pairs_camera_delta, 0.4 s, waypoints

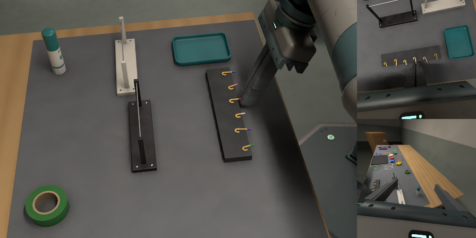R -174 -366 831, -26 94 -23, -94 -19 28, 128. L 123 -40 861, -33 67 66, -11 -73 68, 2. Camera 647, -3 -65 -76

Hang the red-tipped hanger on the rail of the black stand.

R: position x=+0 y=+0 z=+0 rotation rx=+0.0 ry=-0.1 rz=+0.1 | L: position x=-5 y=-13 z=-18 rotation rx=+2.4 ry=-0.3 rz=+5.8 grip=+3
